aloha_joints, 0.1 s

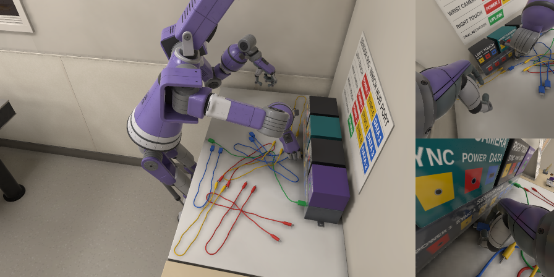R joints 104 23 -119 94 -127 91 -6, 520 -156 -3, 33 3 -95, 9 -100 0, 5, tips 18 32 106, 18 60 107, 6 43 73, -10 40 65. L joints 41 25 0 133 49 -104 10, 421 153 169, -2 -17 -98, -89 45 -6, 14, tips 17 -26 107, 17 -68 108, 6 -43 74, -10 -40 66. Torso joints 466. Base. Camera 93 -1096 1041, 2 72 -69, 100 -6 -3
[0.713, 0.428, -0.008, 2.329, 0.860, -1.821, 0.176, 0.15, 0.017, -0.026, 0.107, 0.017, -0.068, 0.108, 0.006, -0.043, 0.074, -0.010, -0.040, 0.066, 1.812, 0.396, -2.073, 1.636, -2.221, 1.593, -0.102, 0.05, 0.018, 0.032, 0.106, 0.018, 0.060, 0.107, 0.006, 0.043, 0.073, -0.010, 0.040, 0.065, 0.466, 0.000, 0.000, 0.000]

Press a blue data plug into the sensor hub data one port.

[0.713, 0.428, -0.008, 2.330, 0.860, -1.822, 0.176, 0.15, 0.017, -0.026, 0.106, 0.017, -0.068, 0.108, 0.006, -0.044, 0.074, -0.010, -0.040, 0.065, 1.828, 0.411, -2.067, 1.728, -2.211, 1.645, -0.052, 0.00, 0.019, 0.053, 0.093, 0.022, 0.041, 0.094, 0.006, 0.043, 0.070, -0.010, 0.040, 0.062, 0.466, 0.000, 0.000, 0.000]
